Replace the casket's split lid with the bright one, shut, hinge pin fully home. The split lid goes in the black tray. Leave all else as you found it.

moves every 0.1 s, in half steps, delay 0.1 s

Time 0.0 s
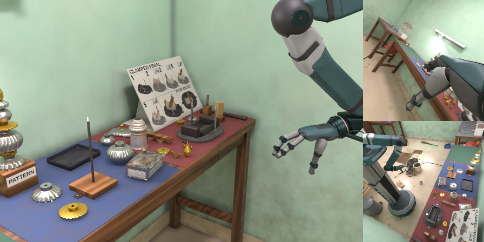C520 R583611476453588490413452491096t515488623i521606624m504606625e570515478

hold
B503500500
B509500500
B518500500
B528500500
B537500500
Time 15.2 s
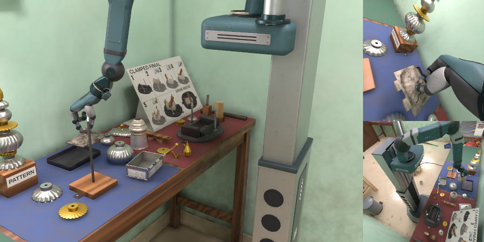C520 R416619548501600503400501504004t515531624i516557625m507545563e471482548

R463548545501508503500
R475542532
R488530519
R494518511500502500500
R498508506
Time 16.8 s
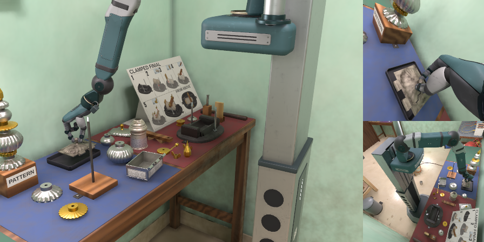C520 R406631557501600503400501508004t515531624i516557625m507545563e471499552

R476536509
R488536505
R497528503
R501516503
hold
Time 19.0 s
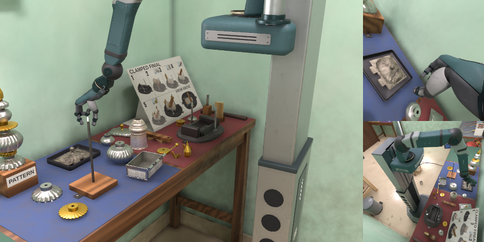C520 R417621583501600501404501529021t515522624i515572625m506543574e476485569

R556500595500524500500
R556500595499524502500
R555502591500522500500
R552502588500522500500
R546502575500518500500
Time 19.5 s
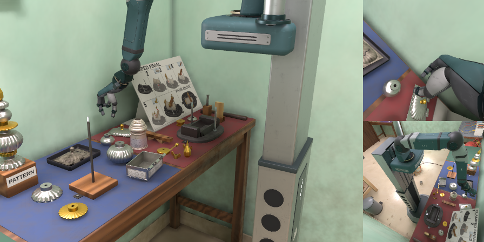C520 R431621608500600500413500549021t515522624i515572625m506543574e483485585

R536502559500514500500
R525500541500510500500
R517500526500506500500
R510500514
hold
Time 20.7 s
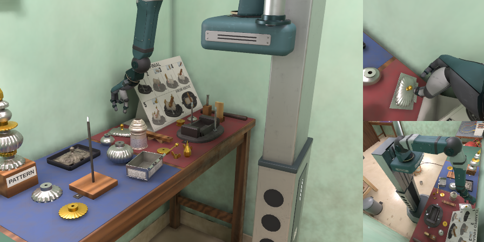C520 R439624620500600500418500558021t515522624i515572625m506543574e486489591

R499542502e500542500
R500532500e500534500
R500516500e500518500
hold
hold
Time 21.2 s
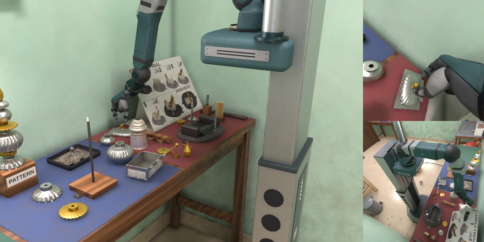C520 R438632620500600500418500558021t515522624i515572625m506543574e487496591

R501510503t500502500i500498500
R501522504500502500500t500505500i500496500
R501532504i500496500
R503536505t500504500i500495500
R501530504t500504500i500495500
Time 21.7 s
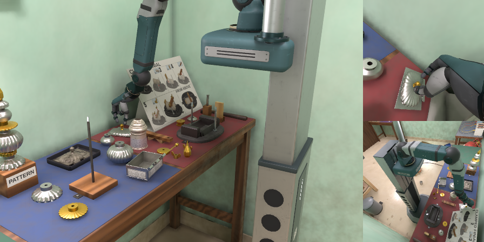C520 R439638621500600500419500558015t515526624i515568625m506543574e487502591

R499522502t500504500i500495500
Rt500504500i500495500
Rt500504500i500495500
Rt499504500i500495500
Rt499504500i500495500
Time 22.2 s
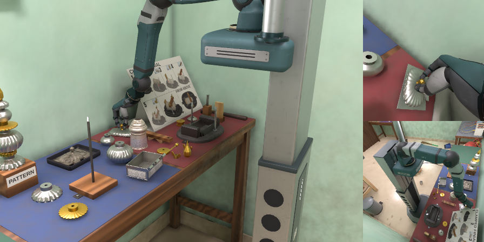C520 R439641621500600500419500559006t516532624i516561626m506543574e487505591

Rt499500500i500499500
Rt501504498i501494498
Rt501509497i502490496m500500497
Rt501513496i502487495
Rm500500497
R500496500t501513496m500500497
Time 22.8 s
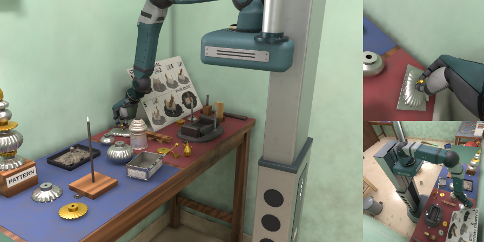C520 R439641621500600500419500559003t515533624i516558625m506543571e487505591

R500492500502498501500m500500497
R499486497506490495500m500500497
R498480493509480490500
R495478490515468486500m500500497
R493476487519458481500
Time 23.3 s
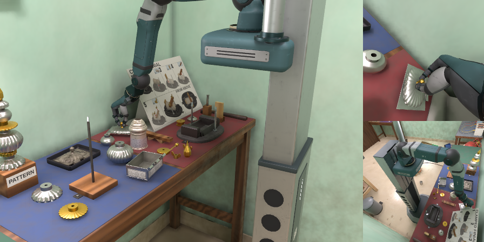C520 R438637620506600508411502546003t515533624i516558625m506544567e486501590

R494478486520452477500
R493480483521448473500m500500497
R493486481518446470500
R492486485514446469500
R492490485512446468500m500501499
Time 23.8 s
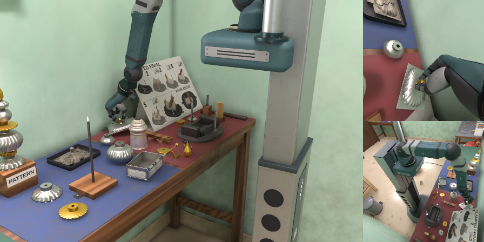C520 R437633617521592532402522500003t515533624i516558625m506544563e483495586

R494492486508446467500
R496496486504446466500
R494498486503446465500
R496498486498446466500
R497498489494448465500
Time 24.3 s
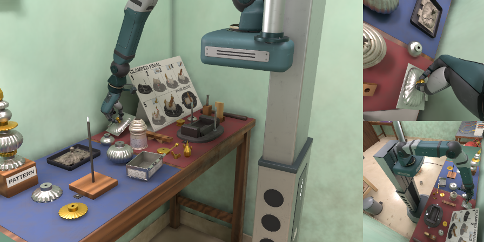C520 R436631614527583549427551455003t515533624i516558625m507545563e481497582

R495496488492448466500
R495494490489448467500
R499494491488454471500
R500496494487462475500
R499496496491474482500
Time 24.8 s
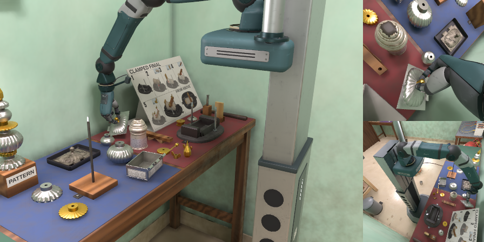C520 R435630611527580554471560425003t515533624i516558625m507545563e480506580

R499498496495484490500
R499500497497494495500
hold
R500498500500500500500
hold
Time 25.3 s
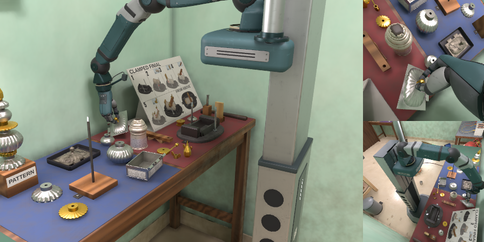C520 R435630611527580553480559422003t515533624i516558625m507545563e479508579

hold
hold
R501510503
R505520506
R509524511500502500500
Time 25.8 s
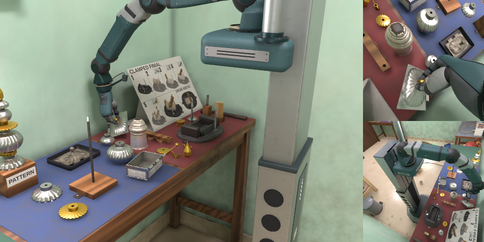C520 R436632612527580553480559422003t515533624i516558625m507545563e480511580

R510524516500504500500
R511524518500504500500
R511524518500504500500
R512522516500504500500t503513496i502490497
R508522513500504500500
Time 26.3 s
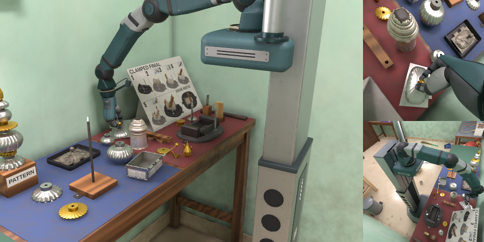C520 R439639616529580552477559422004t515531624i516556624m507545563e482518582

R505520510i501493498
R504514508
R501510503
hold
hold
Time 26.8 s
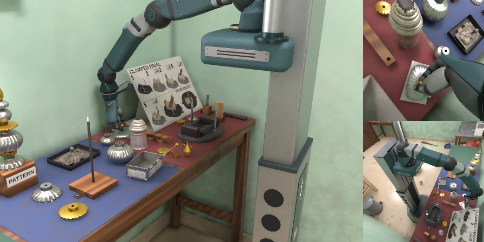C520 R440642618530580552476559423006t517529625i516556624m507545563e483522583

hold
Rt500513496i501495498
R499500497t500505499i500498499
R501498498t500499500i500501500
R499496497t500496500i500503500
R499490497500502500500t500495500i500505500
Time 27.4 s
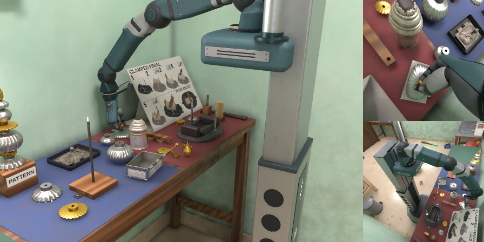C520 R440641618530580552476559423008t518529625i516558625m507545563e483522583

R498484499t498490499i499513500m500501503
R500480500503508503500t498494500i499512501m500499504
R500476500505516506500t498497500m500499508
R499472502508528509500t499501500m500499508
R499474504508538513500
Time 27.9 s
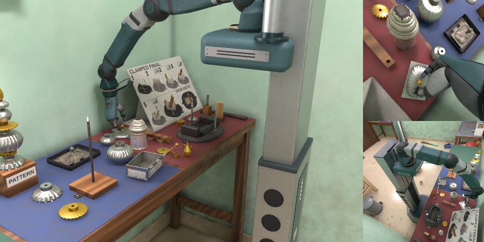C520 R439636618532580551467560427022t516520625i515571625m507544569e482512584

R499482504511548518500m500500503
R499490504510556522500m500500502
R499496504509558524500
R499496504507560525500
R501496504504560526500
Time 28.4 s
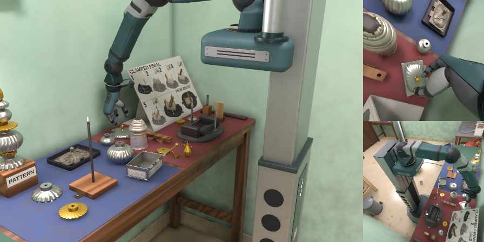C520 R439633619539583540426555460021t516522625i515572625m507543574e483501586

R500498506502560528500
R500498506501558530500
R503498505499558531500
R505498504496558532500
R505500506496556534500
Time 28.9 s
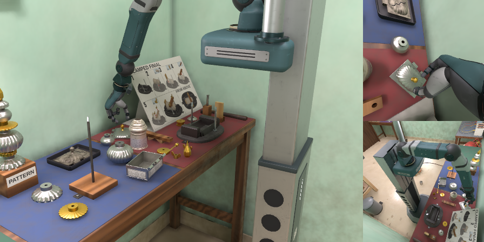C520 R439633619532593519405530510021t516522625i515572625m507543574e485496588

R505500506494552534500
R505500504492550533500
R505500504492542531500
R505502504494532525500
R504502501495522517500
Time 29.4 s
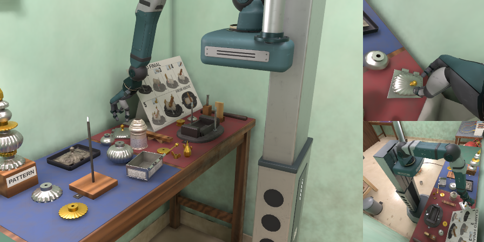C520 R440633620507600503414504551021t516522625i515572625m507543574e487496591

R504502501496514511500
R502500501
hold
hold
hold
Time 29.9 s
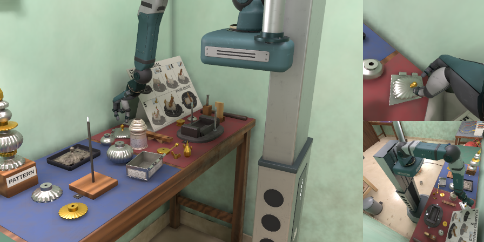C520 R440633620500600500419500558021t516522625i515572625m507543574e487496591

hold
R500508500t500506500i500495500
R500518500
R498530499i500495500
R497534501t499505500i500494500
R500530500t499505500i500495500
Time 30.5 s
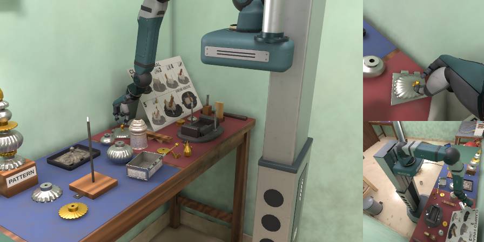C520 R440639620500600500419500558012t516528625i515566626m507543574e486502591

R500520500i500494500
R500508500t500505500i500494500
Rt500501500i500494500
Ri501494500
Rt501505498i501495498
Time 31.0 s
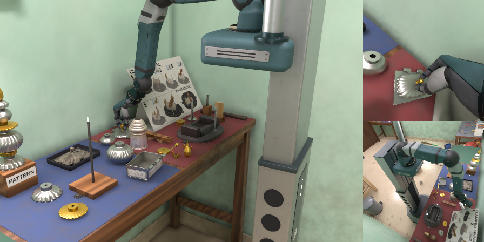C520 R440641620500600500419500558005t515531625i515559626m507544574e486505591

Rt501511496i502491496m500500497
Rt501516495i502488495
Rm500500497
Rt501513496m500500497
Rm500500497
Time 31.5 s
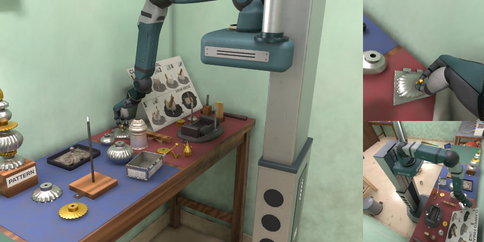C520 R440641620500600500419500558003t515533624i516559625m507544571e486505591

Ri502487495m500500497
R500496500
R500494500m500500497
R498488499503494497500
R497482495509484492500
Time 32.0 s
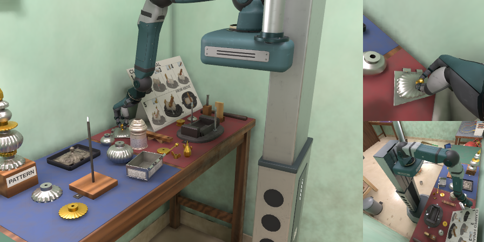C520 R440640620501600501418500557003t515533624i516559625m507544566e486503591

R496478492512474487500m500500497
R493476489518462483500
R492480485520454477500
R492484485520450475500m500501498
R490488484519446472500
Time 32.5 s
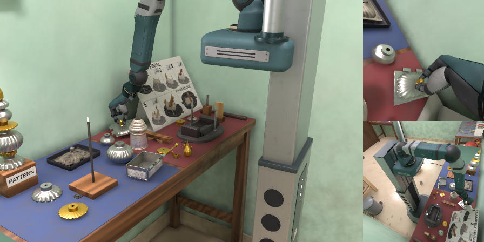C520 R439635618513598518404507528003t515533624i516559625m507544564e485498589

R490490486516446469500
R492492485512446468500
R494496486510446468500
R493496487506444466500
R493494487503446465500
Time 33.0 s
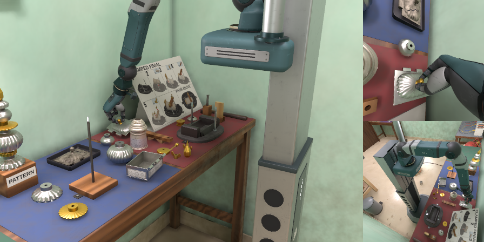C520 R437633615525587543411538475004t515533624i516559625m507545562e482496584

R493494487499446464500
R495494488496446465500
R495492488494446467500
R495492490490446465500
R496492492487452469500
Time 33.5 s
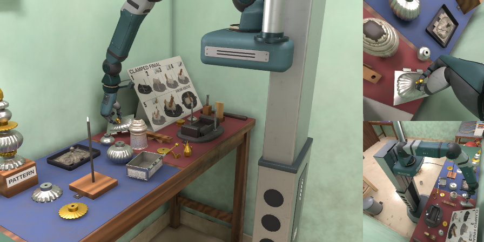C520 R436631612527580553452559436004t515533624i516559625m507545562e480501580

R498494493486458472500
R497496495488468479500
R499496496492478487500
R501498498496488492500
hold
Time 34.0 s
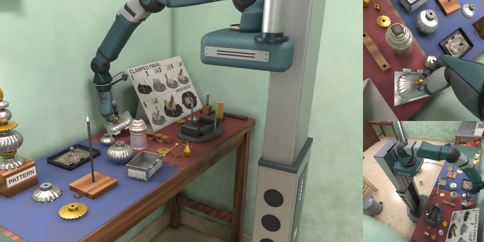C520 R435630611526580553482558421004t515533624i516559625m507545562e479509579

hold
hold
R501498498500500500500
hold
hold
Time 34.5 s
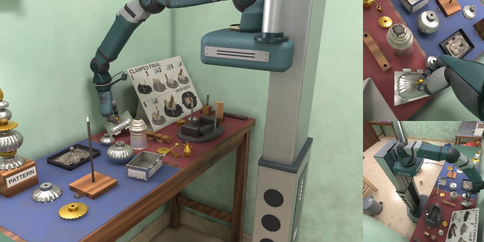C520 R435630611526580553482558421004t515533624i516559625m507545562e479509579

R500500500
hold
R499506502500502500500
R501516503502506501500
R504522508502508501500
R506522514502506501500
R509522518502506501500
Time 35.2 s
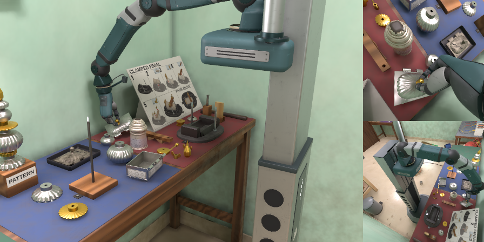C520 R436634612528580553478559422004t515533624i516559625m507545562e480514580

R510522520
R511524518500504500500t503514496i502489496
R510522516500504500500
R509520511500504500500
R505516510i501492498
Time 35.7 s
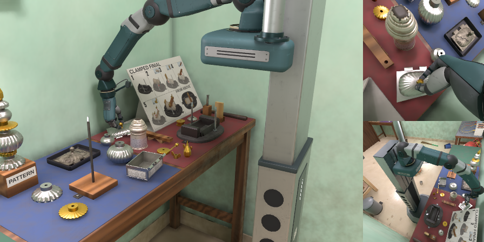C520 R438639617530580552475559423005t515531625i516556624m507545562e482520582

R503512505
hold
hold
hold
Rt502509498i501496499
R499502497t501500500i500499500
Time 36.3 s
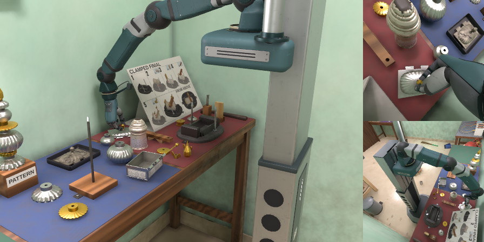C520 R439641618531580551475559423007t514529625i516556624m507545562e483523583

R499500497t500498500i500502500
R499498497t500496500i499504500
R499490497t500492499i499512500m500500502
R501484498502502501500i499514500m500499507
R500478500503508503500t501496499i500511500m500499505
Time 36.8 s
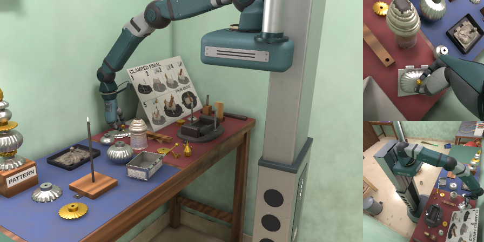C520 R439640618531580551474559423017t514523625i515564625m507545563e483520583

R499476502505516506500t501500500i500505501m499498508
R497474501508528509500m499500506
R499474502508538513500
R499482504509546518500t500501500m500500502
R499490504510554520500m500500501
